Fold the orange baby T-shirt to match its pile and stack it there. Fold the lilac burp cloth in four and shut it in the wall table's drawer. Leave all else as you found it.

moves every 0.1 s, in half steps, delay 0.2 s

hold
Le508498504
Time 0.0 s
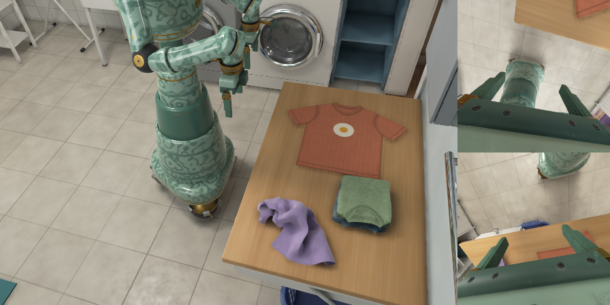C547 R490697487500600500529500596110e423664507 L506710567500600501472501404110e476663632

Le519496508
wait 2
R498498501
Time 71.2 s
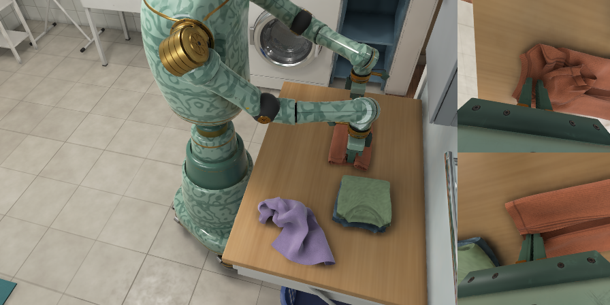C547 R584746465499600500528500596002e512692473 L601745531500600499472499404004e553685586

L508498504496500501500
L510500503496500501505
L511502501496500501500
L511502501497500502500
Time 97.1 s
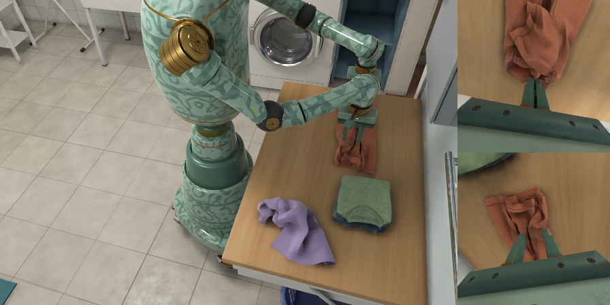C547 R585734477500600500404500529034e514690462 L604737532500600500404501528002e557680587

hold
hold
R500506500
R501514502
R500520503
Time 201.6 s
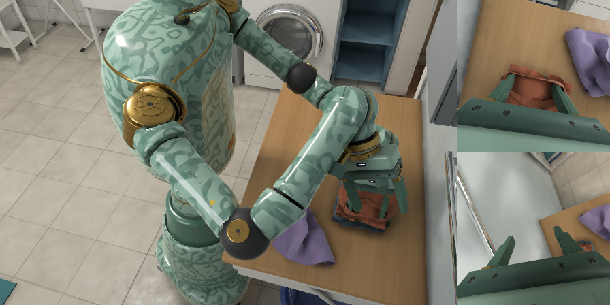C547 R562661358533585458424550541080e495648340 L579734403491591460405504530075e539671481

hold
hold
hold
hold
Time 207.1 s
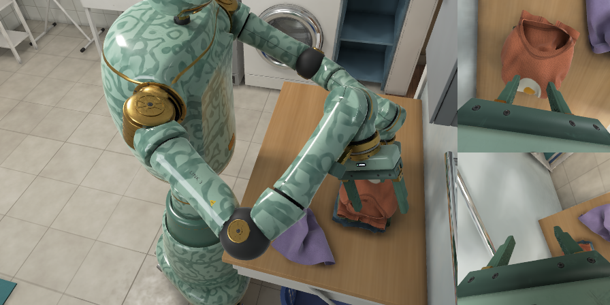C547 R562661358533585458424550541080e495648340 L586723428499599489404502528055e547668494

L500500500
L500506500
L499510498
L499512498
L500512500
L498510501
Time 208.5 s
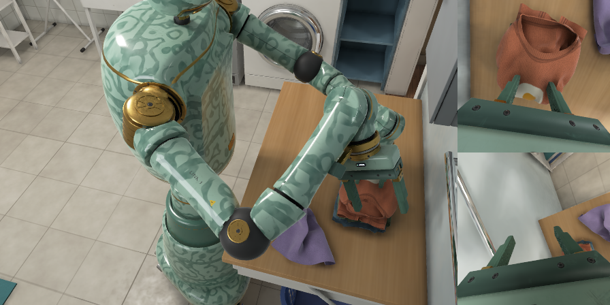C547 R562661358533585458424550541080e495648340 L587730427498599490404501528055e545669491

L500512500
L500512500
L498512501
L497512500
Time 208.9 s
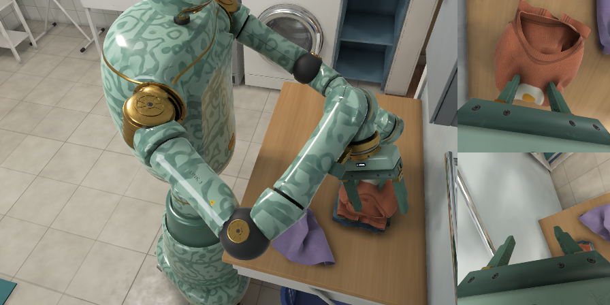C547 R562661358533585458424550541080e495648340 L587732427498599490404501528055e545670490

L499512498498500501500
L500514500
L498516501
L498520501
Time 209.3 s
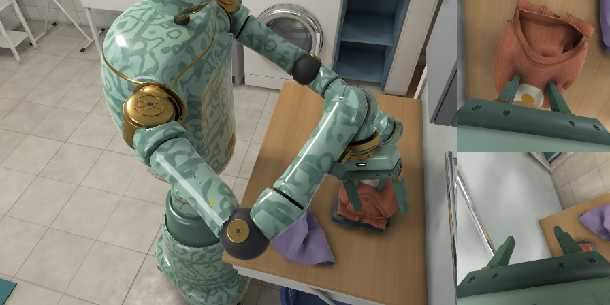C547 R562661358533585458424550541080e495648340 L587734427497599489404500528055e544670489

L500500500
hold
L500504500500500500500
hold
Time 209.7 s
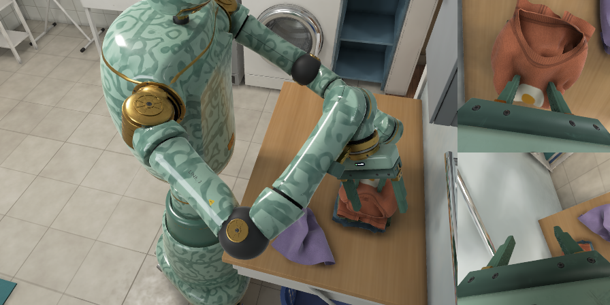C547 R562661358533585458424550541080e495649340 L587733427497599490404500528055e544670489

hold
hold
L498488501
L500474503
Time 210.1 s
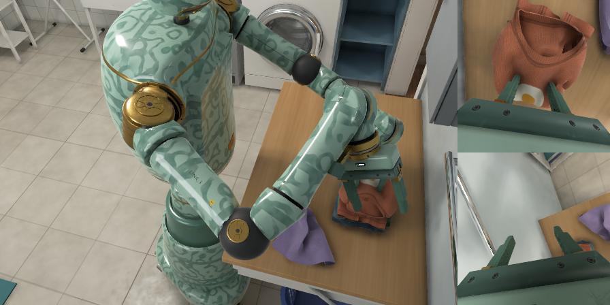C547 R562661358533585458424550541080e495648340 L587734427497599490404500528055e544670489

L500462503500500497500
L498454501500498497500
L496448501499490498500
L490446500498482497500
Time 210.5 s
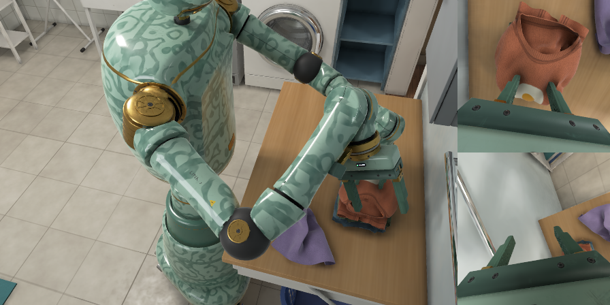C547 R562661358533585458424550541080e495648340 L587728427498599490404501528055e546669492

L480448503498474497500
L468450502498470497500
L461456502499472498500
L458464502499474498500
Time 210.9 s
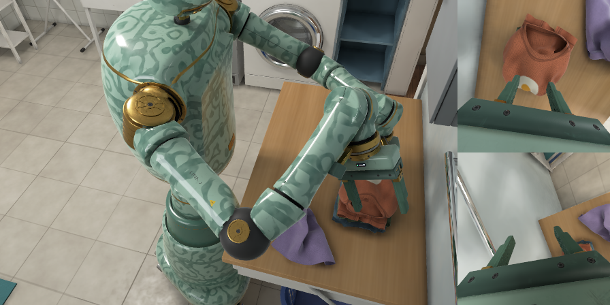C547 R562661358533585458424550541080e495648340 L584717428503599488401504514055e548668498

L458472502497478500500
L463478501497482500500
L478488502500490500500
hold
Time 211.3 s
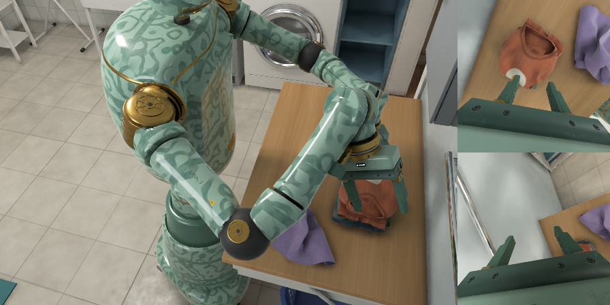C547 R562661358533585458424550541080e495648340 L575710428507599487400506496055e550667503

hold
hold
B500499500
B500493500
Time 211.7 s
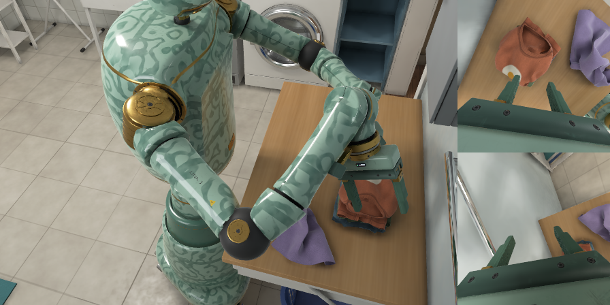C547 R562661358533585458424550541080e495648340 L574709428507599487400506493055e550667503

B500482500
B500469500
B500460500
B500456500
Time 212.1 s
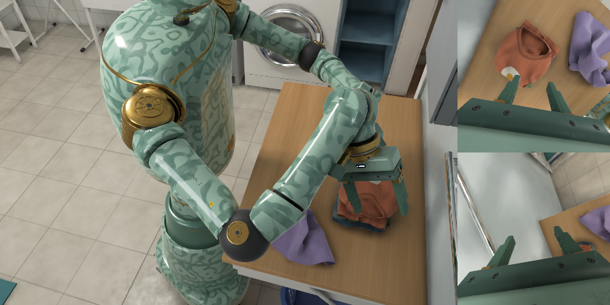C547 R561661354533584458424550541080e493648333 L573709424507599487400506493055e548667496

B500455500
B500460500
B500469500
B500481500
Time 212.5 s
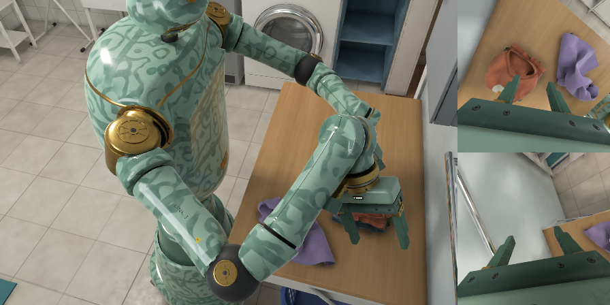C547 R556661336533585458424550541080e488648316 L567709405507599487400506493055e543667479

hold
hold
hold
hold
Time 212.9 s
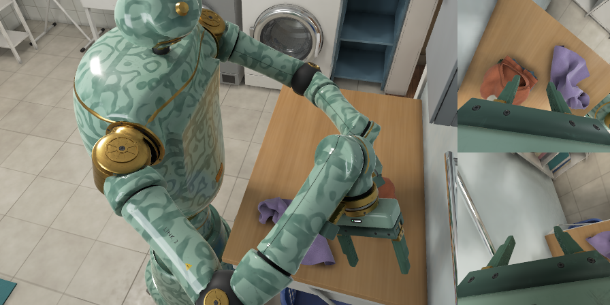C547 R554661329533585458424550541080e486648311 L565709399507599488400506493055e541667474

hold
hold
hold
hold
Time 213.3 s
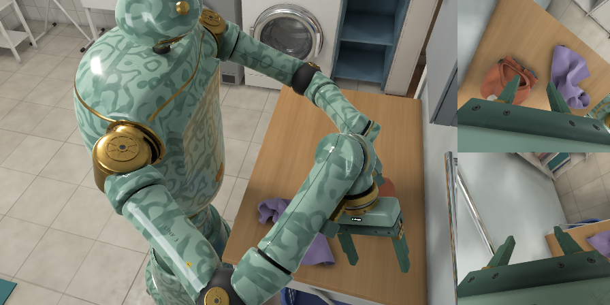C547 R554661329533585458424550542080e486648311 L565709399507599487400506493055e541667474

hold
L483500491
L464500483503502500496
L452500477504502502500
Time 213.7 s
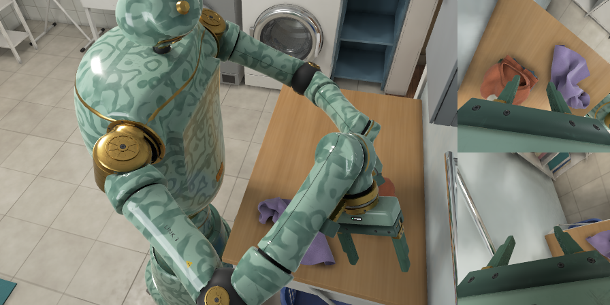C547 R554661329533585458424550541080e486648311 L565709399507599487400506493055e541667474

L448500472504502502500
L442504471504502502500
L439508474504502502494
L435512475505502504500
